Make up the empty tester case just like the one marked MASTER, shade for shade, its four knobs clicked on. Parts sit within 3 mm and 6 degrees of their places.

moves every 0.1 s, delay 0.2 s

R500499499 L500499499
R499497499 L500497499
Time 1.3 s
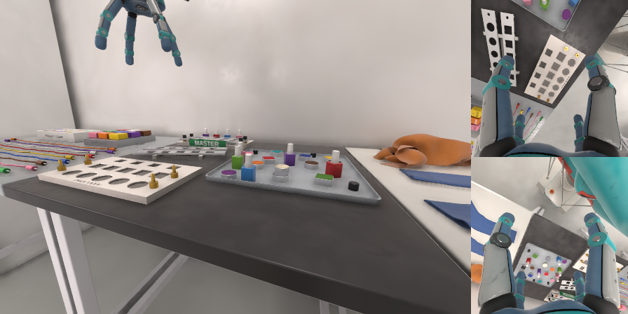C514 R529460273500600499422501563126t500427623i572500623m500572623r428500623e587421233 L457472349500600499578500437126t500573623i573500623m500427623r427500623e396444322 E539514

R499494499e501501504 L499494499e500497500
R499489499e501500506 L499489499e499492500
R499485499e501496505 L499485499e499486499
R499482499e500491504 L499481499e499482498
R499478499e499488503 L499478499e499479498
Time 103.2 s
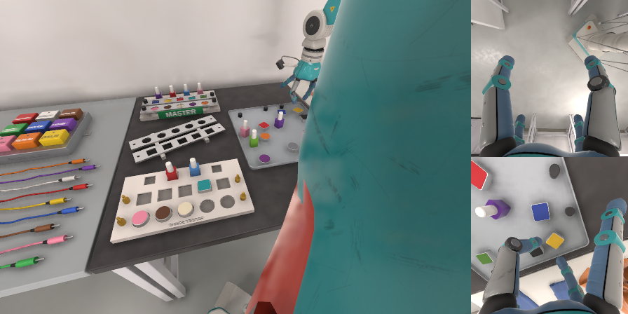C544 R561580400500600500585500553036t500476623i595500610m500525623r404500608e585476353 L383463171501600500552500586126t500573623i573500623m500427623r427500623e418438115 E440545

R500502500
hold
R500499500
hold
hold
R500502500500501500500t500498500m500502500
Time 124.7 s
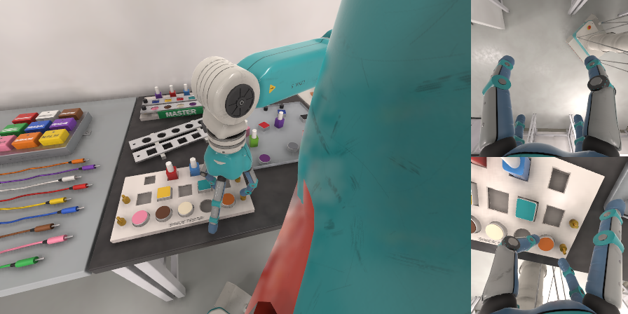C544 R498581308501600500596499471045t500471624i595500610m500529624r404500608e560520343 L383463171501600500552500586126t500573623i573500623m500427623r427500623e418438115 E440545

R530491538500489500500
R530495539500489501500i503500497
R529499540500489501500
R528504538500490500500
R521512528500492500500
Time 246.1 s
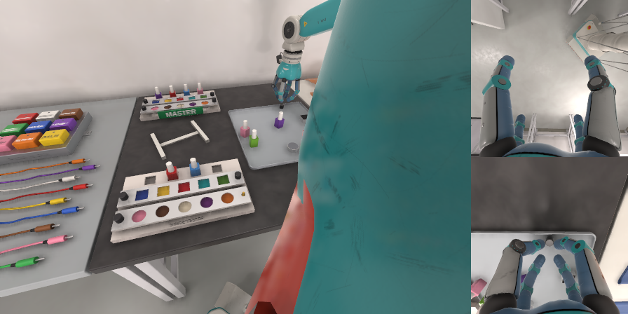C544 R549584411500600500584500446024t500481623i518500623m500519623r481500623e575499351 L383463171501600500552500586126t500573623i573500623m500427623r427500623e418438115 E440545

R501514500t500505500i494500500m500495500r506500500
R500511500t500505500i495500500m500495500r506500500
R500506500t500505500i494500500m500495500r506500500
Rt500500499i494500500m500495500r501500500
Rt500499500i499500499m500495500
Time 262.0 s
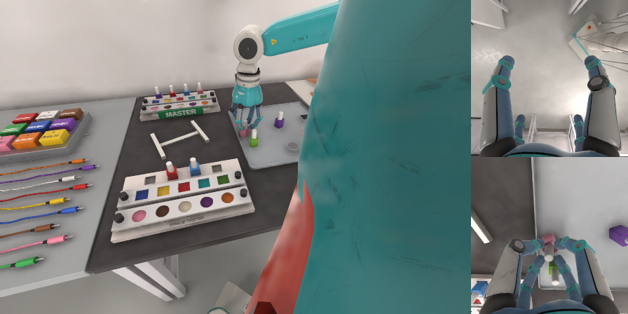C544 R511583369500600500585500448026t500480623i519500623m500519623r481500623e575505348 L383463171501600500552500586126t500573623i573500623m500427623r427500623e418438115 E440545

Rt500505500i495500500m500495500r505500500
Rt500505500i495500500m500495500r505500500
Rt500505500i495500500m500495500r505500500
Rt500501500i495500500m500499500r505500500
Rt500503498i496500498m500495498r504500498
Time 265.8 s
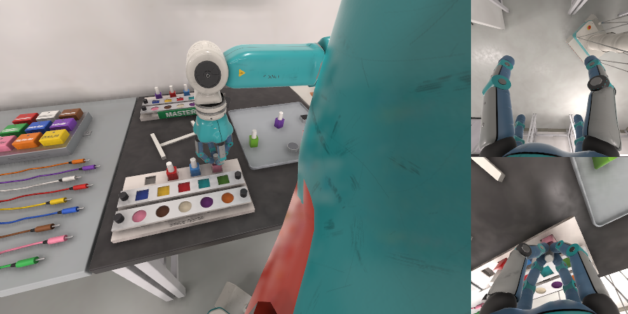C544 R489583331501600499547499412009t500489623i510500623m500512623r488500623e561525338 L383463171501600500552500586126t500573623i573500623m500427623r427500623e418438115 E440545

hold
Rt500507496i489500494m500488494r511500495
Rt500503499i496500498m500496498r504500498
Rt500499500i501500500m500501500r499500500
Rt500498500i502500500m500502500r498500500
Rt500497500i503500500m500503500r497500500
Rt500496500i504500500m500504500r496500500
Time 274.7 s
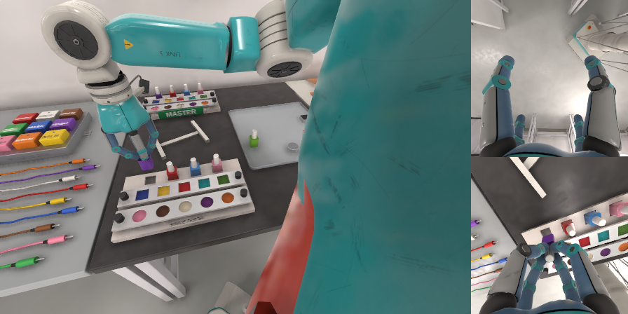C544 R450571323500600499559499419009t500489623i511500623m500511624r488500623e521521339 L383463171501600500552500586126t500573623i573500623m500427623r427500623e419438115 E440545

R500507499
hold
hold
R501499500
hold
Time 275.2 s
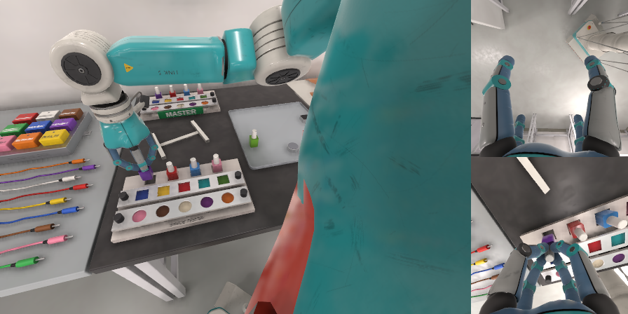C544 R448577322500600500559500419009t500489623i511500623m500511624r488500623e520523337 L383463171501600500552500586126t500573623i573500623m500427623r427500623e418438115 E440545

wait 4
R501498500
hold
hold
hold
R500501501500501500500
R500505502
R500509501
R501512499
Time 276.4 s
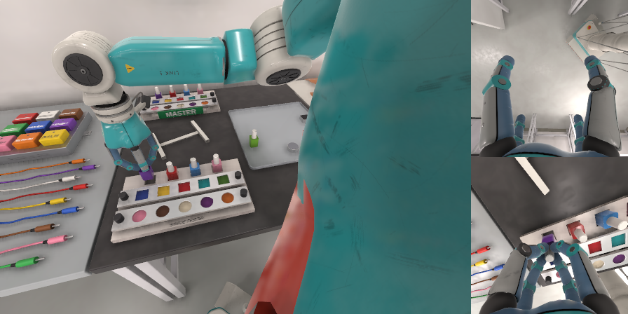C544 R448578322500600500558500419009t500489623i511500623m500511624r488500623e520523337 L383463171501600500552500586126t500573623i573500623m500427623r427500623e418438115 E440545

R501509499
R500504499
R500501500
hold
hold
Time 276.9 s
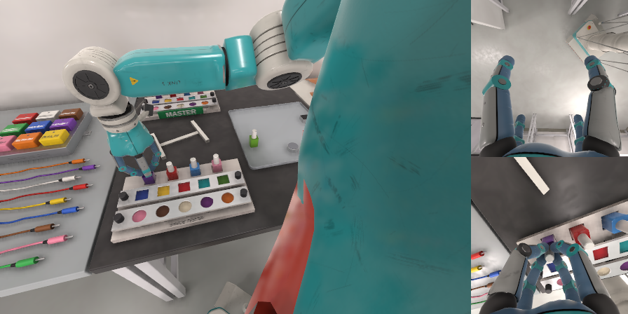C544 R448583322500600500558500419009t500489623i511500623m500511624r488500623e520524335 L383463171501600500552500586126t500573623i573500623m500427623r427500623e418438115 E440545

Rt500506497i492500496m500491496r507500496
Rt500501500i499500500m500499500r501500500
Rt500498500i502500500m500501500r499500500
Rt500497500i503500500m500502500r498500500
Rt500496499i504500499m500503499r497500499
Rt500493499i507500499m500508499r492500499
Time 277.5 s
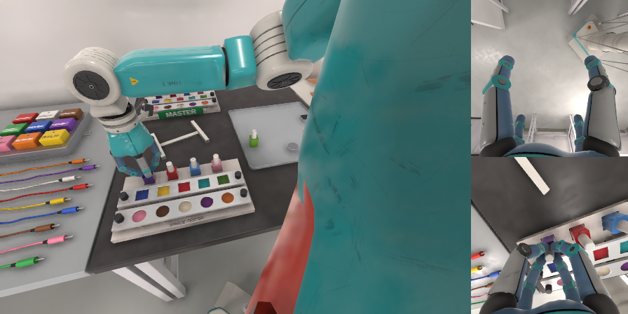C544 R448583322500600500558500419012t500488624i512500624m500513624r487500624e520524335 L383463171501600500552500586126t500573623i573500623m500427623r427500623e418438115 E440545

Rt500494500i506500500m500506499r493500500
Rr496500500
hold
hold
hold
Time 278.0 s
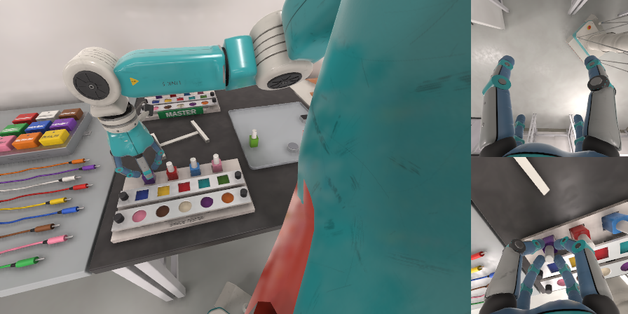C544 R449583322500600500558500419026t500480623i519500623m500520623r480500623e520524335 L383463171501600500552500586126t500573623i573500623m500427623r427500623e418438115 E440545

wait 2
R501498500
R501496500
R500494500
R500490500
R501486500
R503481502
R505475507
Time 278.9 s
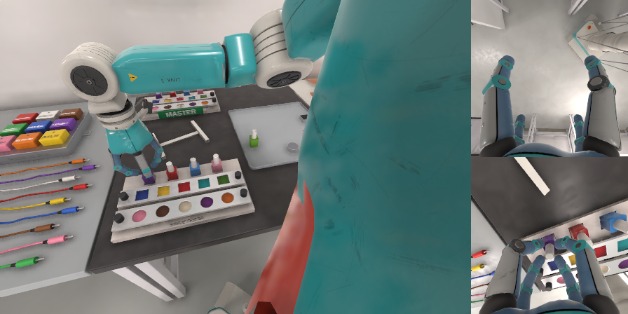C544 R448581323500600500558500419027t500480623i520500623m500520623r480500623e520523336 L383463171501600500552500586126t500573623i573500623m500427623r427500623e418438115 E440545

R510472516
R515474525
R519477531
R521480534e522489516
R522483536e523489515
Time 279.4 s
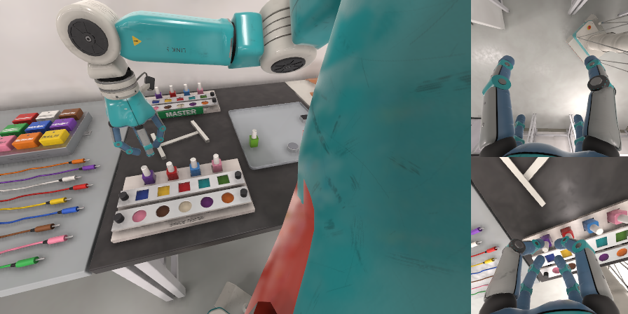C544 R453568329500600500558500419027t500480623i520500623m500520623r480500623e524519342 L383463171501600500552500586126t500573623i573500623m500427623r427500623e419438115 E440545

R522485536e522487514
R520486533e520487512
R516488527
R512492519
R508495512
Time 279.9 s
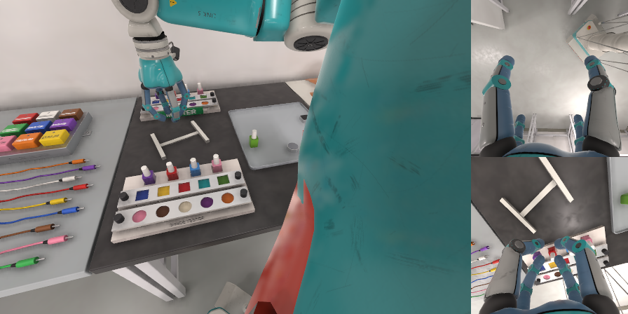C544 R464560348500600499558499419027t500480623i520500623m500520623r480500623e536512350 L383463171501600500552500586126t500573623i573500623m500427623r427500623e418438115 E440545

R504497506
R501498502
hold
hold
hold
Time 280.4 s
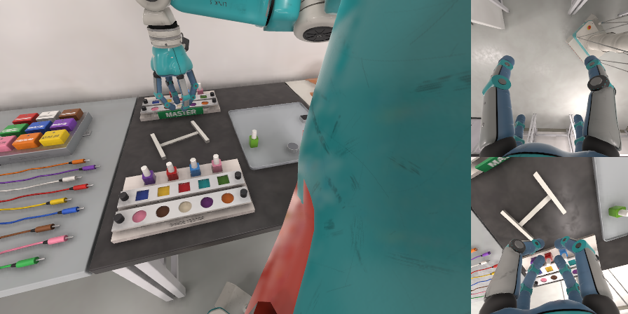C544 R468558354500600499558499419027t500480623i520500623m500520623r480500623e540509352 L383463171501600500552500586126t500573623i573500623m500427623r427500623e418438115 E440545

hold
hold
hold
hold
hold
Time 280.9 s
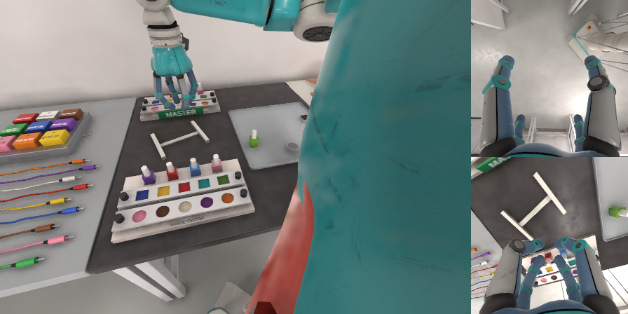C544 R468558355500600499558499419027t500480623i520500623m500520623r480500623e540509352 L383463171501600500552500586126t500573623i573500623m500427623r427500623e418438115 E440545

hold
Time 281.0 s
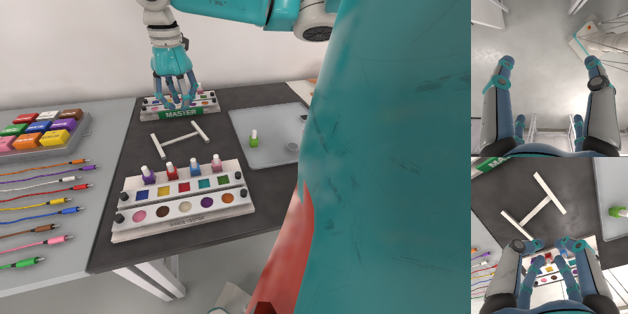C544 R468558355500600499558499419027t500480623i520500623m500520623r480500623e540509352 L383463171501600500552500586126t500573623i573500623m500427623r427500623e419438115 E440545

hold
hold
hold
hold
hold
hold
hold
hold
R501498500
done
